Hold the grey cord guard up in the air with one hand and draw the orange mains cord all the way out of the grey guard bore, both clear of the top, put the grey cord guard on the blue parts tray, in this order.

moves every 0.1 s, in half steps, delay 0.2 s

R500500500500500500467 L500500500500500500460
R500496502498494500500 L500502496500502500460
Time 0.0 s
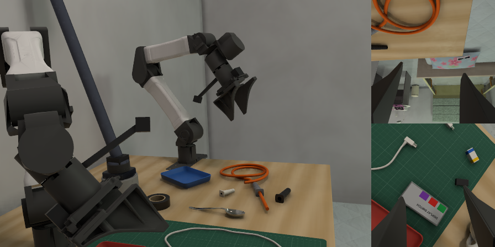C511 R486561367558581501543471415075 L537548515545584470559498581075

R502488504492486498500 L498504490500506500460
R506472508484470496500 L498508480498512498479
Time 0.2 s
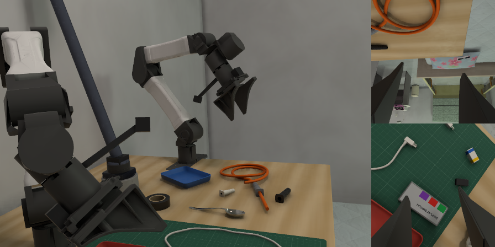C511 R485561367558581501543471415051 L537548515545584470559498581062

R508458512474452494500 L498514470498518498500
R512450516466438494500 L500520460498522498500
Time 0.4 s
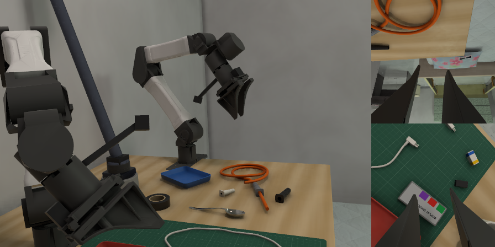C511 R486560368558581502548468419042 L537548513545584468561498580030

R516450518464432492500 L499524456498526498500
R518448522462430490500 L501528456496526498500
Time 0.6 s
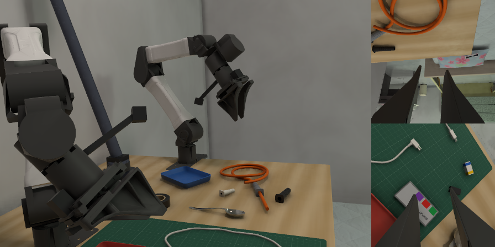C511 R486555369559580505561459432042 L537549510543583465566498575030

R518448528462430488500 L501528458496526498500
R518448534462432486500 L501532458498526498500
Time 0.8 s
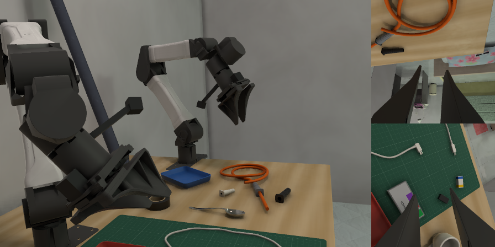C511 R488550371560580509573450454042 L537552506540582460572498569030

R518452536462432486500 L502536460498528498500
R520454538462432486500 L502540464496528500500
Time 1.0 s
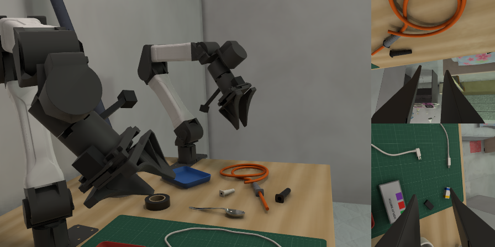C511 R489546373560579511578444473042 L537554503538582457576499565030

R522454540462432484500 L502542468496528500500
R523456542464432482500 L500542468496528498500
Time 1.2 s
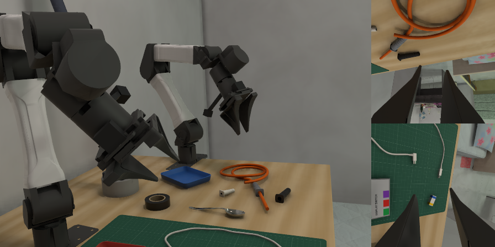C511 R491541377561578516578438506042 L537558498534581452583499556030

R525458544464432480500 L498542470496526498500
R529462544462432480500 L496542472496526500500
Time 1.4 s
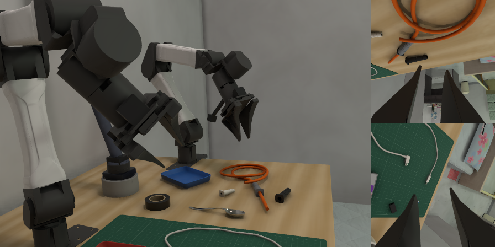C511 R494536381561577520570436532042 L537562495529580448588499547030

R531466546462432478500 L496544474496528500500
R529472542464436478500 L498544478496526500500
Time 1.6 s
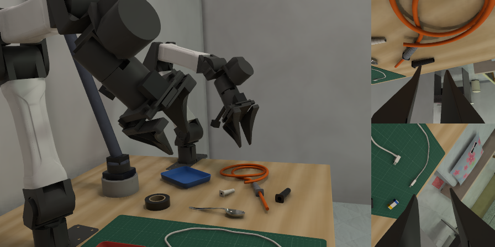C511 R496532385561576525556437554042 L537566492525579444592499540030

R524476538470444480500 L498540482498524500500
R520482530476456484500 L500530488498518500500
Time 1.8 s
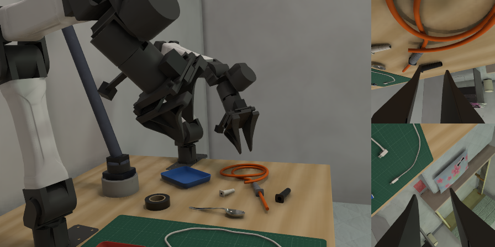C511 R499529390560575529536442573042 L537570490520579441595500531030

R514488520484470490500 L500522494498512500500
R508494512490484494500 L500514498
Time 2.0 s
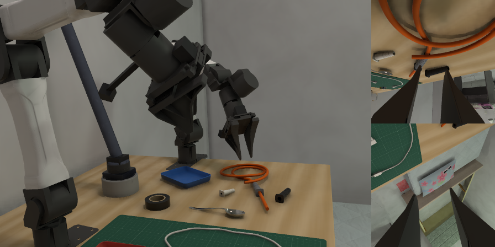C511 R501527393559574533518448584042 L537574488515578440597500524030

hold
hold
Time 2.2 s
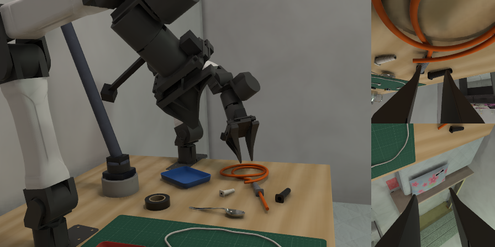C511 R502526395559573534510451587042 L537575488514578439598500521030

hold
L502504486500500502500
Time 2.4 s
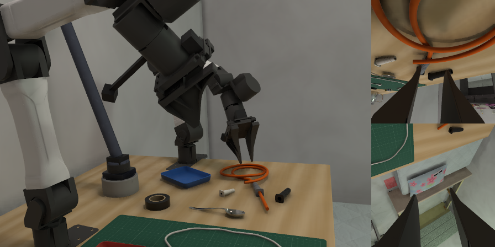C511 R503526395559573535508453588042 L537576487513578438598500521030

L504508472500500504500
L504522462500496506500
L503534458500496506500
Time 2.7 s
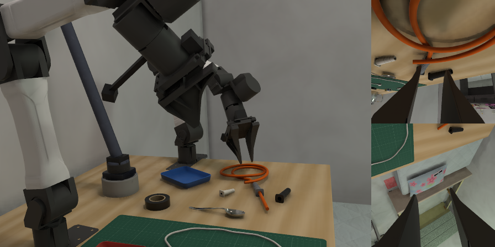C511 R502526395559573535508453588042 L537576487513578438598500520030

L504542464498496506500
L504544478500496506500
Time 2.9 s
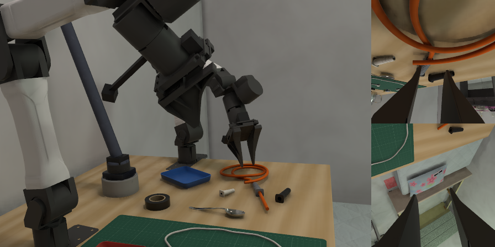C511 R503526395559573535508453588042 L537578483512578439598502521030

L500538492500496504500
L498528500
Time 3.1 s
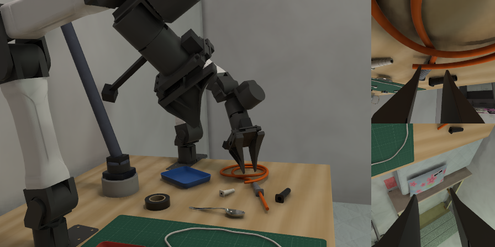C511 R502526395559573535508453588042 L538582479511578439597504523030

L498516502500498502500
hold
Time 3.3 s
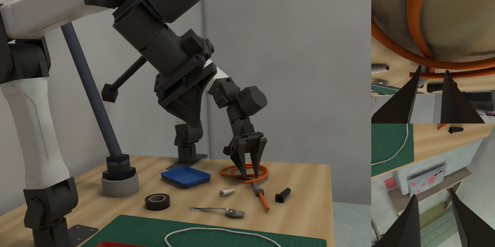C511 R502526395559573535508453588042 L538585478511578439597506524030

hold
L498504500502500500470
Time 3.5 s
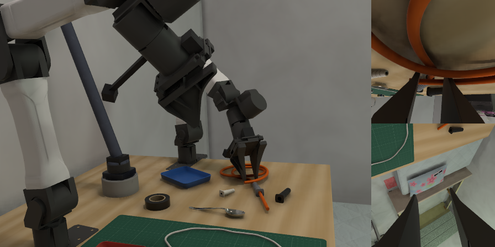C511 R502526395559573535508453588042 L538587478511578439597506525030

hold
hold
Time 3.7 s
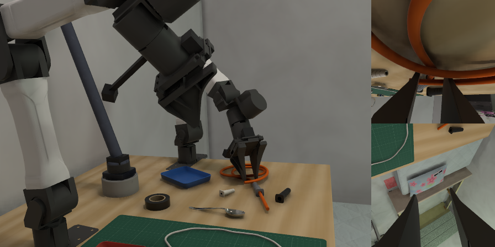C511 R502526395559573535508453588042 L538587478511578439597506525030

L500504500500500502500
hold
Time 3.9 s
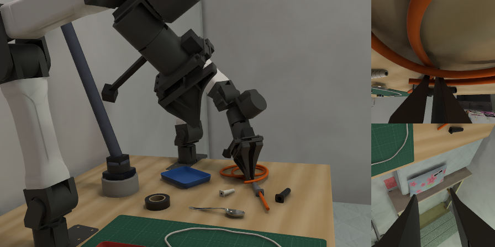C511 R502526395559573535508453588042 L538587478511578439597506525007

hold
hold
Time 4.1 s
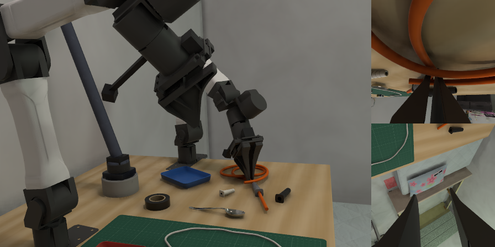C511 R502526395559573535508453588042 L538587478511578439597506525007

hold
hold
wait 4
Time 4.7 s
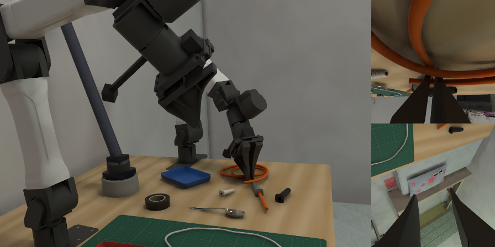C511 R502526395559573535508453588042 L538587478511578439597506525007

hold
R502500500498498500500 L498502500
R504496506494492496500 L498492500
R508492514490482492500 L500476502
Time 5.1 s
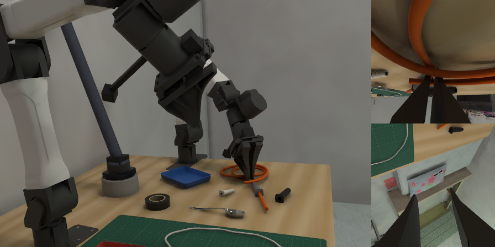C511 R502526395559573535508453588042 L538587478511578439597506525007

R516488526482466486500 L500448502500502498500
R524484536474452480500 L500420498498504494500
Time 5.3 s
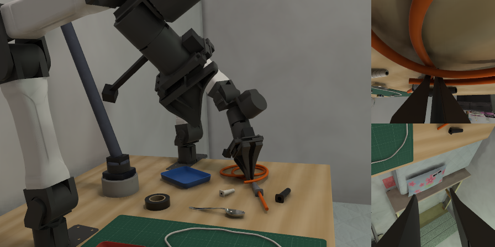C511 R503526396558573535504454589042 L538586479510579439597507525007

R529484544470444474500 L506396496498508486500
R529486546468442472500 L508382492498512480500
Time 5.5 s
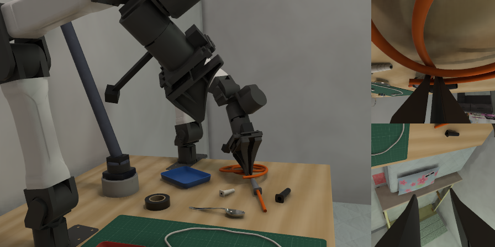C511 R505524399557573538490461591042 L537582479510579440597507524007

R529486546468440470500 L506376488498516476500
R531486548468440470500 L502378486498516476500
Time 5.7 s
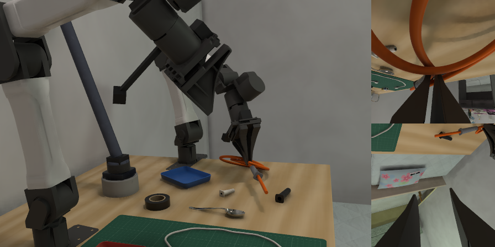C511 R507523403556572542469472591042 L537572479511579440598503522007

R533490548468440468500 L496380480498518474500
R533492550470440466500 L494382470496518474500
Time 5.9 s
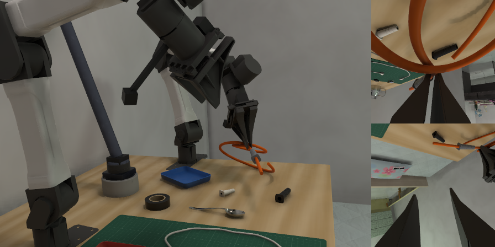C511 R510521408554571545448485584042 L538560478514578439599495516007

R533494550470440464500 L487394448494518472500
R533498550472442464500 L481414430494516474500
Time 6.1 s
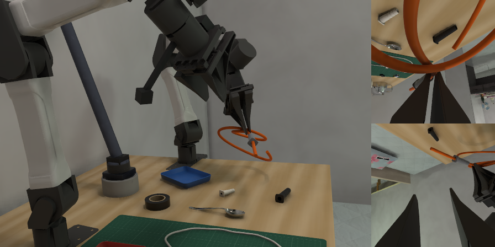C511 R513521413552570549431500573042 L537550477516577438599488510007

R533500550472440462500 L477444422494514476500
R529506548474442464500 L481468426496512480500
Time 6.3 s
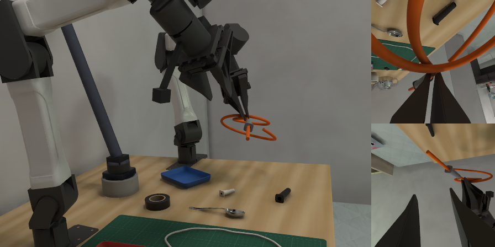C511 R515520416551569552422512561042 L536542473518575437598482506007

R525510544476446466500 L483482438496508484500
R522514538480454470500 L487486446496506488500
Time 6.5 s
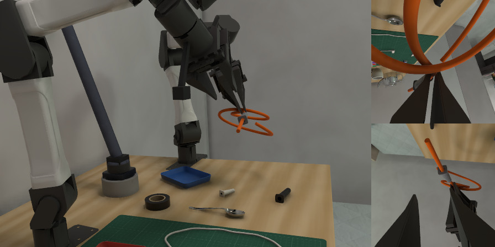C511 R519520422548568556413531537042 L533536464521572434596473501007

R518516528486466478500 L492486460
R512514520492478486500 L496488472
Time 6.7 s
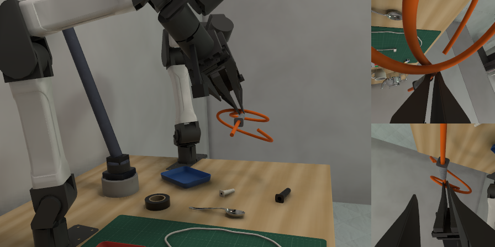C511 R521521426546567559412544519042 L531536459522572434595469498007

L498488484494500496500
R502506506498496498500
